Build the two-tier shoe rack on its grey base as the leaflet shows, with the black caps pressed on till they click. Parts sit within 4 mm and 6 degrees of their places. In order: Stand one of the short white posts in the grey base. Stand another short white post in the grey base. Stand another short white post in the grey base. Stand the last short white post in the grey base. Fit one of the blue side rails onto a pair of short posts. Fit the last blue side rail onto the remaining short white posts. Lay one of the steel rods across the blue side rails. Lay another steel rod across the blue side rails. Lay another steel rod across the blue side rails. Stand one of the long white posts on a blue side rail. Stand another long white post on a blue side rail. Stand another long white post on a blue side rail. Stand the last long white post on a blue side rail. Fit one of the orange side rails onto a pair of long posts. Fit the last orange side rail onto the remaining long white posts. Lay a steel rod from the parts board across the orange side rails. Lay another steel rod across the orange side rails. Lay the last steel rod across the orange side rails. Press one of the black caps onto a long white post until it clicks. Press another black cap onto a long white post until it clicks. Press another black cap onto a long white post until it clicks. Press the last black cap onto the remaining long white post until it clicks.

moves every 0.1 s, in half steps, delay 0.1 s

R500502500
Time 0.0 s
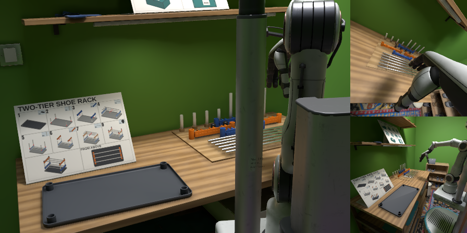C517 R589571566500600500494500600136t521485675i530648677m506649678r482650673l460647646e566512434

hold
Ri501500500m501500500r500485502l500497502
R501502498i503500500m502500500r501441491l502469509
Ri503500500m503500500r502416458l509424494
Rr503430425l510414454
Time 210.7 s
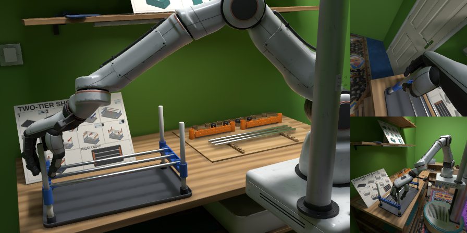C517 R405605484485598509407482533022t521545676i534589678m509588678r486559582l468559574e539500474

Rr500497505
Rt500499500r500498505l501499505
R504498501
R504480501r500500502l501500502
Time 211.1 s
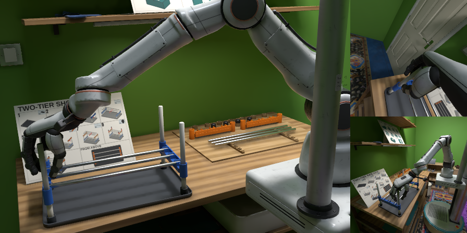C517 R405605484485598509407482533031t521540676i534593678m509593678r486556590l469556583e539500474

R505462506r500501502
R511462524
R522476544r500501502
R523488549
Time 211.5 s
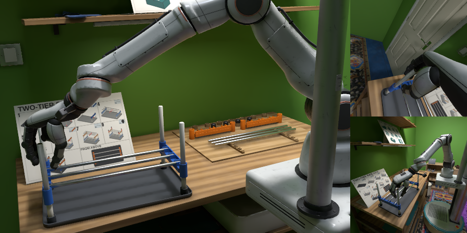C517 R406598488484598509407482533032t521540676i534593678m509593678r486556593l470556584e542498475

R519490541t500498500i500502500m500502500
R516474530500502500500
R519454527500504500500
R533456550499506498500
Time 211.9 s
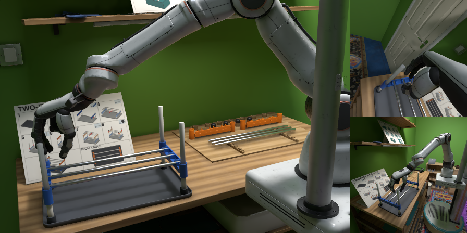C517 R409593496484598509408482534035t521538676i534595678m509595678r486557594l470556584e546495478

R551474579499510498500
R559490594499512498500
R561496594499512498500
R560500596499512498500
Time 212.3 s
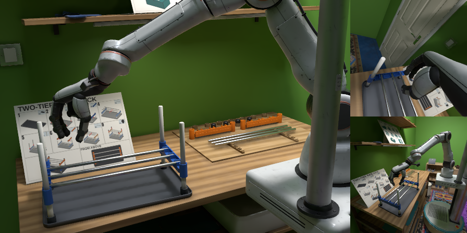C517 R419588513486599509410483541035t521538676i534595678m509595678r486557594l470556584e554490482

R561502594499510498500
R561502594499512498500
R561502594499512498500
R562502592499512498500
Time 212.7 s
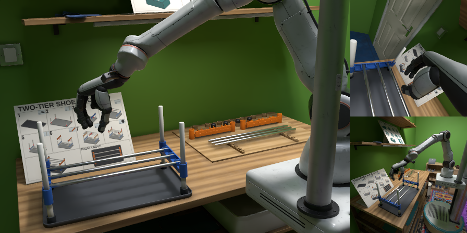C517 R432588534488599508414485549035t521538676i534595678m509595678r486557594l470556584e560487487

R564504591499512498500
R565504593499512498500
R564504593499512498500
R564506591499512498500
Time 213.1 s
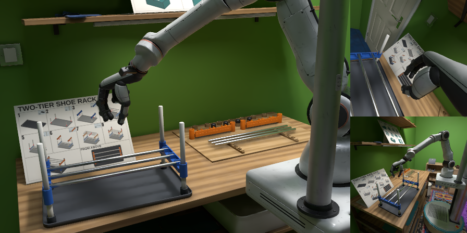C517 R445588555490599507418487556035t521538676i534595678m509595678r486557594l470556584e565485492

R565506589499512498500
R567506588499512498500
R569508590499512498500
R569510588499512498500
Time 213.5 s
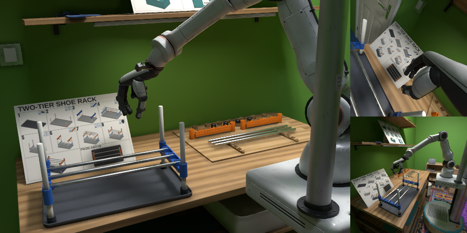C517 R459590574492599506424490564035t521538676i534595678m509595678r486557594l470556584e568485497

R568510586501512498500
R570510586501514498500
R570512586499514498500
R574516586499512498500
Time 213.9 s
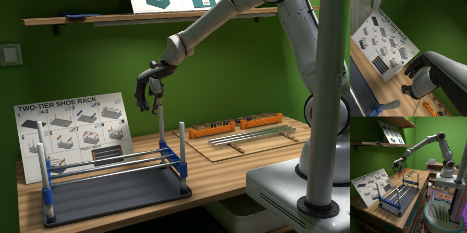C517 R473592594494600506430492571036t521538676i534595678m509595678r486557594l470556584e570487503

R575518584501512498500
R575518582501512498500
R578520580499512498500
R578524579499514498500
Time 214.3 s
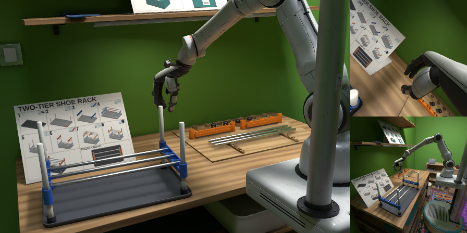C517 R489596612495600504436494577036t521538676i534595678m509595678r486557594l470556584e572489511

R579526577501514498500
R580528575501514498500
R581530571499512498500
R581530569499512498500
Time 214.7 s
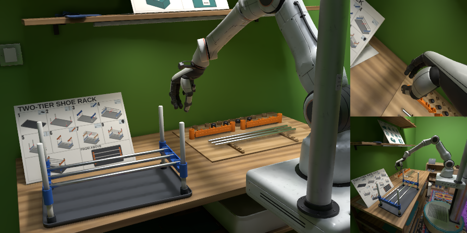C517 R506602629497600503444496583036t521538676i534595678m509595678r486557594l470556584e574493520

R583532570501514498500
R581532571501514498500
R579532570501512498500
R578534568501512498500
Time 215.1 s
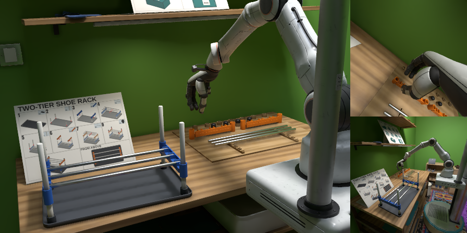C517 R523608645498600501452498588036t521538676i534595678m509595678r486557594l470556584e578499530

R574542560501512498500
R561556552501510498500
R545568539501508498500
R526568523
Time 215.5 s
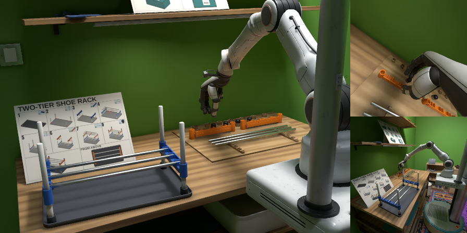C517 R536617657499600500459500591036t521538676i534595678m509595678r486557594l470556584e581508540

R512556508
R502532501
hold
R499500498
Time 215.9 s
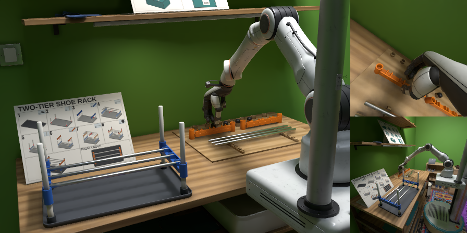C517 R540629660500600500460500592036t521538676i534595678m509595678r486557594l470556584e581514545

hold
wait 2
R499500498
R497500495
hold
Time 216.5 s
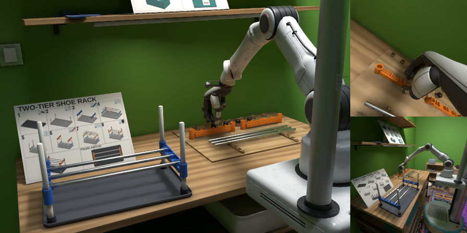C517 R540629660500600500460500592036t521538676i534595678m509595678r486557594l470556584e581514545

hold
hold
R499524498
R499546498t500503500i500499500m500497500
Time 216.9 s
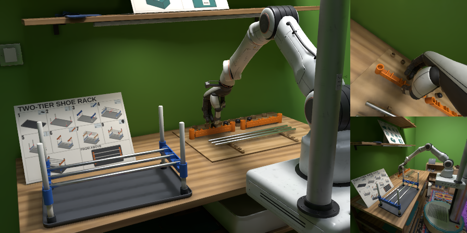C517 R539629660500600501460499592036t521538676i534595678m509595678r486557594l470556584e581514544

R499556498t500505500i500497500m500495500
R500546500m500495500
R501528498t500504500i500496500m500495500
Rt500504500i500496500m500495500
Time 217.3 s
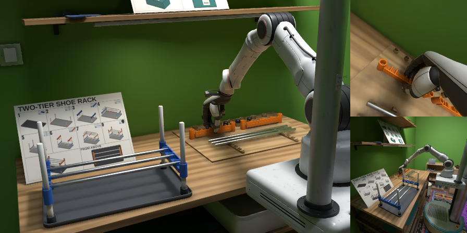C517 R539639660500600500460500592027t521543676i534592678m509590678r486557594l470556584e580519548

R502500499m500495500
Rt500501500i500496500m500499499
Rt500499500i500496500m500500499
R501496498
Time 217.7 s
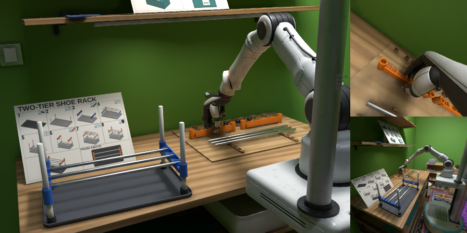C517 R539640660500600500460500592022t521544677i534588678m509587678r486557594l470556584e580519548

R501476498t500506499i500499500m500497499
R501456498t501517495i499496498m500492497r500501497l500500497
R501446498t502527492i498491497m499488496r500500496
R501454498t503527491i498488496m499487495r500500496l501501496
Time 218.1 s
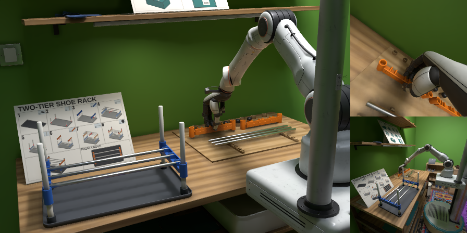C517 R539635660500600501461499592020t521545677i534587678m509587678r486557593l470556584e580517546

R501472498m499486494r500500496l501501496
Ri498487496r500500496
Rt502525491r500500496l500501497
Rr500501496l500501497
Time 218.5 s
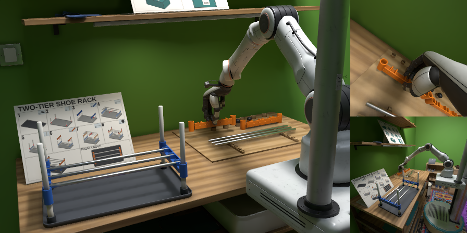C517 R539628660500600500460500592018t522547676i533587678m509586678r486557587l470557578e581514544

hold
Rr499501496l500501497
R497494489500496500500
R489484469500490500500r499501497l500501497
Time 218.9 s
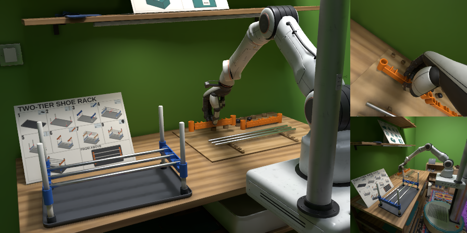C517 R539628660500600500460500592018t522547676i533587678m509586678r486558582l469559575e581514544

R479472447500480500500
R470462428500472500500r500502498
R465454416499468502500
R465452410499464502500
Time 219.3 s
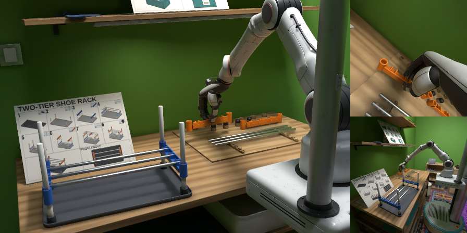C517 R534622647500600501446499584018t522547676i533587678m509586678r486559580l469559572e581506538

R463452409499464502500
R463454409498464501500
R463454409498464501500
R465452410497464503500
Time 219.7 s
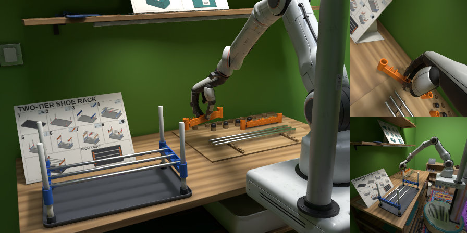C517 R526611628500600502426498567018t522547676i533587678m509586678r486560580l469559572e583495526

R464452407495464503500
R465454410496464501500
R465454410498464501500
R463452409498464501500
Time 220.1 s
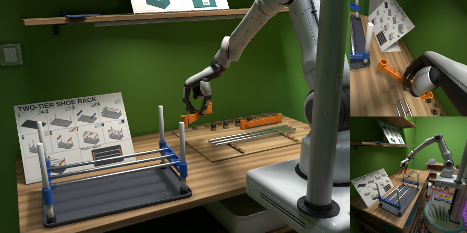C517 R518601609499600502411498545018t522547676i533587678m509586678r486560580l469559572e584488515

R463452409498464501500
R465454410496464501500t501525492r499502499
R465454410496464501500
R465452410498464501500
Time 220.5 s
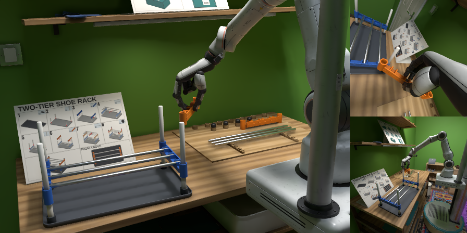C517 R510591590498600501402498520018t522547676i533587678m509586678r486561579l469559572e586483505

R466452408498462501500
R465452410496464501500
R464454412496464501500
R465452410498464501500
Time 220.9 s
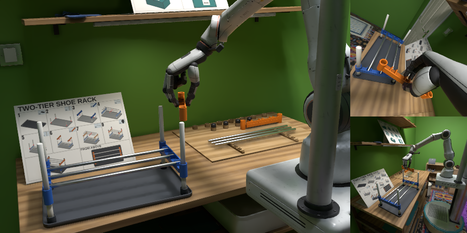C517 R502580570497600501400497493018t521547676i533587678m509586678r485561579l469559572e587480496

R465454410498464501500
R466456412496466501500
R472476429496472501500
R481506452498482501500
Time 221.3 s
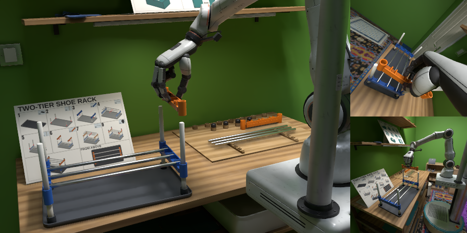C517 R495571552496600500405497468018t521547676i533587678m509586678r485561579l469559572e588479490

R491520474498490501500
R499514491
R502504499
hold
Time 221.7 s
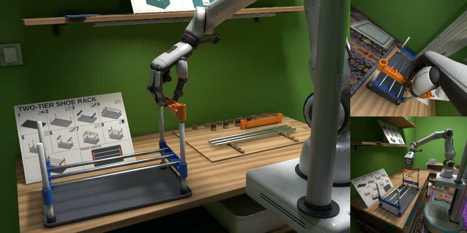C517 R492573547496600499408496462018t521547676i533587678m509586678r485561579l469559572e587479490

R502500499498500499500
hold
hold
R504502499502502499500
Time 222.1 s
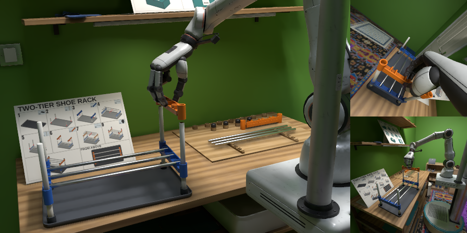C517 R492573547497600498408496462018t521547676i533587678m509586678r485561579l469559572e586479490

R503508497504504499500
R503522497504504499500
R502536499
R502536499
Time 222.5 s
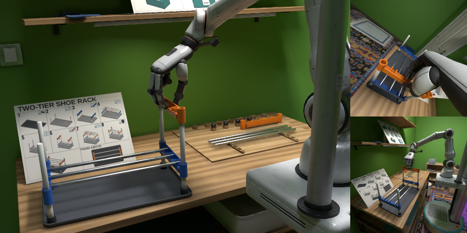C517 R493575547497600500407498464018t521547676i533587678m509586678r485561579l469559572e587479489

R502528499
R502514501
hold
hold
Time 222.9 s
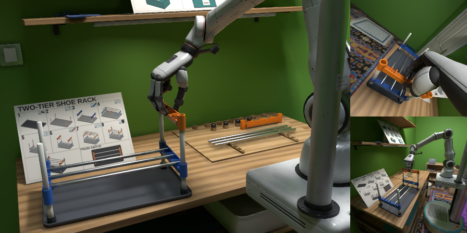C517 R493581547498600500407498464018t521547676i533587678m509586678r485561579l469559572e586479491

Rt501519494i499491497m500489496
Rt500506498i500497499m500496498
Rt500499500i500501500m500501500l500500501
Rt500499500l500500501
Rt500499500i500502500m500502500l501500500
Rt500498500i500503500m500502500l501500500
Rt500497500i500504500m500504500
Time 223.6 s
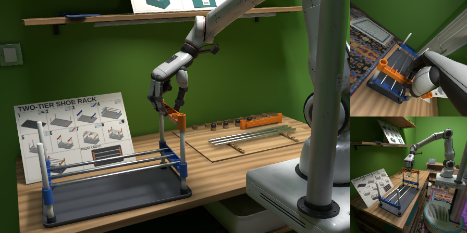C517 R493581547498600501407498464022t521544677i533588678m509588678r485561579l468559573e586479491

Ri500502500
Rt500498500r500500504l500500503
Rr501497508l501497507
R504496499r501495507l501498504
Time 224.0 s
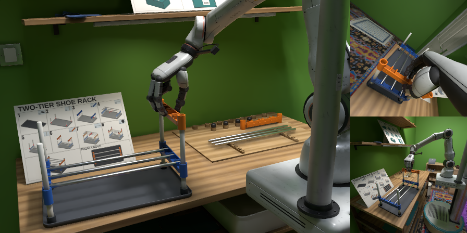C517 R493581547498600501407498464029t521541677i534592678m509592678r485561580l468559573e586479491

R508474507500502500500r500497507l501498507
R518454518500506500500t500497500i500503500m500503500r499501505l501499506
R540464546500514500500r500501505
R562490571500522500500i500503500m500503500r500500503
